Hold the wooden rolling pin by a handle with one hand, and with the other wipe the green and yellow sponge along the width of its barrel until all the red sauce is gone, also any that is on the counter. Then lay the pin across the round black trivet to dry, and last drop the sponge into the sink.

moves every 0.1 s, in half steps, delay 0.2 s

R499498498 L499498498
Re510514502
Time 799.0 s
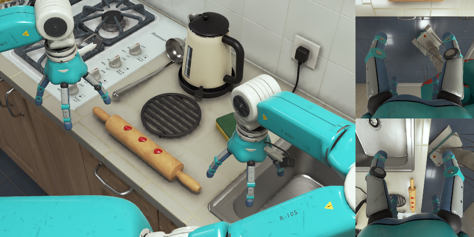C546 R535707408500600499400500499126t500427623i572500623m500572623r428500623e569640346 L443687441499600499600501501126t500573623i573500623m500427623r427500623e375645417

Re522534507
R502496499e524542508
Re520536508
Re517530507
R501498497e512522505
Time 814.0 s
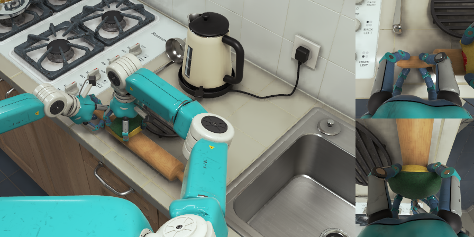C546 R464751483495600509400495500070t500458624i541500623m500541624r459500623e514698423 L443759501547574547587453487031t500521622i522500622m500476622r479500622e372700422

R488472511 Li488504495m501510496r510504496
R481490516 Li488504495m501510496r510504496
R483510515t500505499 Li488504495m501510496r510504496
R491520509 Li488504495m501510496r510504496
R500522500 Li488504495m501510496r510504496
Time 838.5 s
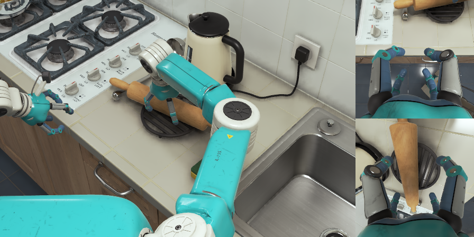C546 R498742491513597521402516487108t500439623i561500623m500560623r439500623e533687420 L421736478547575547587453487056t500534623i535500623m500465623r466500623e333682419

R560504406477516516500
R559512409479514515500
R557522410482512514500
R552532417488508508500
R546538427
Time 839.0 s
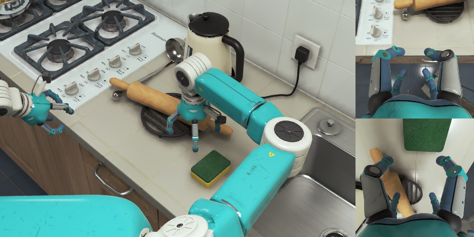C546 R513745466501600502400501499108t500439623i561500623m500561623r439500623e555689406 L421736478547575547587452487056t500534623i535500623m500465623r466500623e333682419

R532534445
R522524464
R510510484
hold
hold
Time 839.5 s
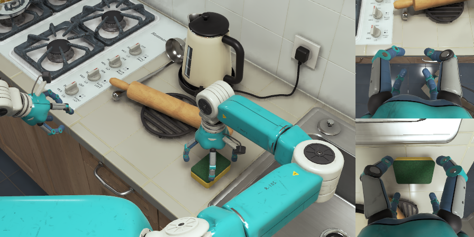C546 R521753453500600500400500501108t500439623i561500623m500561623r439500623e564690396 L421736478547575547587453488056t500534623i535500623m500465623r466500623e333682419

R504508495
R509520491
R511530490
R507532492t500506500i496500500m500496500r503500500
R503530496i495500500m500495500r504500500
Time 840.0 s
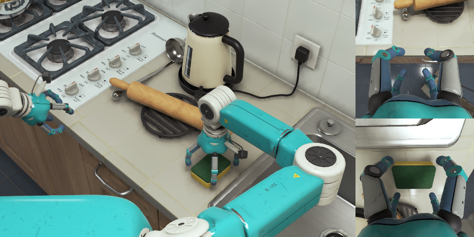C546 R522757452500600500400500500108t500439623i561500623m500561623r439500623e565692394 L421736478547575547587453487056t500534623i535500623m500465623r466500623e333682419

R501524497i495500500m500495500
R503514496m500496500r505500500
R503506496t500501501i495500501m500494501r506500501
Rt500499500i499500500m500497500r504500500
Rt500500501i495500500m500494501r505500501
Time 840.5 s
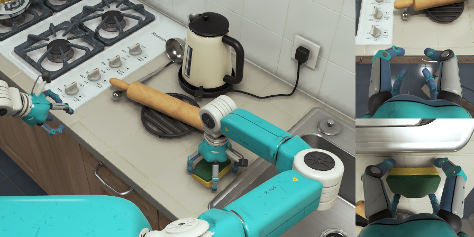C546 R523762452499600500400499500099t500445623i555500623m500557623r442500623e565694394 L421736478547575547587453487056t500534623i535500623m500465623r466500623e333682419

Rt500505500i489500500m500487501r512500501
Ri494500500m500492500r508500500
Rt500510499i495500500m500489500r512500500
Rt500508500i495500500m500496500r510500500
Rt500507500m500495500r505500500
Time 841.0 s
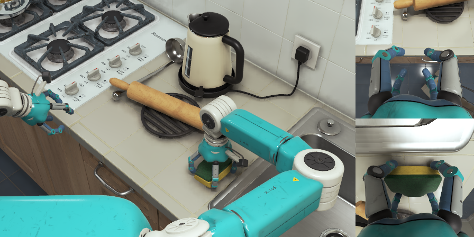C546 R523762452499600500400499500087t500450623i548500623m500550623r448500623e565694394 L421736478547575547587453487056t500534623i535500623m500465623r466500623e333682419

Rt500505500m500495500r505500500
Rt500500499i496500500r501500500
Rt500503500r501500500
Rr501500500
Rm500495500r501500500
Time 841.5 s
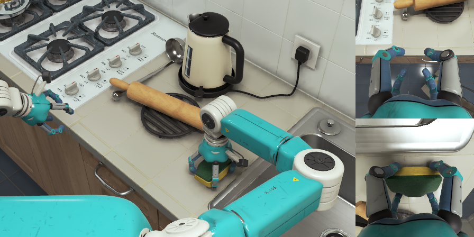C546 R523762452499600500400499500083t500454623i546500623m500550623r449500623e565694394 L421736478547575547587453487056t500534623i535500623m500465623r466500623e333682419

Rm500499501
Rt500505499i492500499m500491500r510500500
Rt500510499i485500498m500483499r518500500
Rt500514497i479500496m500476497r524500498
Rt500515498i480500496m500477497r523500498
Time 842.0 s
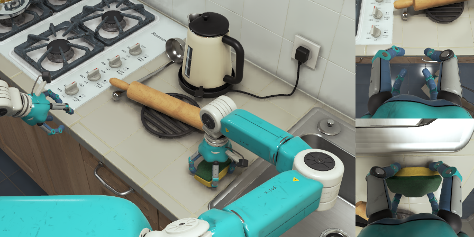C546 R523762452499600500400499500080t500456623i544500623m500549623r448500622e565694394 L421736478547575547587453487056t500534623i535500623m500465623r466500623e333682419

hold
Rt500509499i490500498m500488498r513500499
Rt500506499i494500499m500491499r510500499
R503498496t500503500i497500501m500494500r507500500
R506484495t500502500i498500501m500495500r506500500
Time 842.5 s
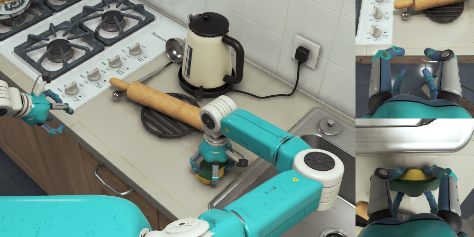C546 R523762452499600500400499500059t500466622i533500622m500538623r459500623e565694394 L421736478547575547587453487056t500534623i535500623m500465623r466500623e333682419

R513466491t500502500i498500500m500496500r505500500
R521442485i497500499r505500499
R534424478t500502499i497500499m500495499
R555430467m500496499r503500499
R574450455499500498500t500501500r501500500
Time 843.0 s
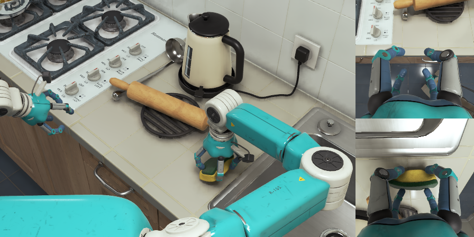C546 R528751449500600500400500501059t500466623i535500623m500538623r461500623e569688390 L421736478547575547587453487056t500534623i535500623m500465623r466500623e333682419

R585476447t500491501i509500501m500506501r496500501
R588490448
R555496467m500506500
R519498488i504500500
hold
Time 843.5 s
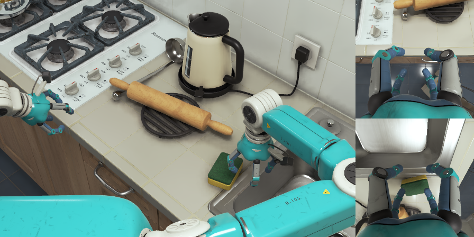C546 R547745437500600500400500501070t500458623i541500624m500542624r458500623e577677373 L421736478547575547587453487056t500534623i535500623m500465623r466500623e333682419

Rt500499500i502500500m500501500r498500500
R496498500500498500500t500490500i510500500m500509500r490500500
R493502504500496500500t500482500i518500500m500517500r482500500
R486506512500492500500m500516500
R480510517500490500500
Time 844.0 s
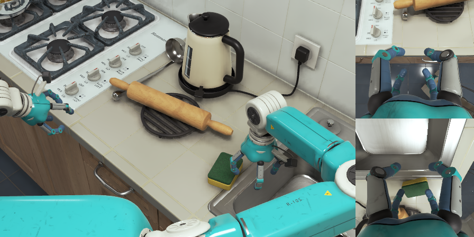C546 R547745438500600499400500499087t500449624i550500624m500550623r450500624e577678374 L421736478547575547587453487056t500534623i535500623m500465623r466500623e333682419

R473514523502486499500r495500499
R466518526502482499500m500502500
R464520530500480500500
R464520530500482500500
R469518527503484501500
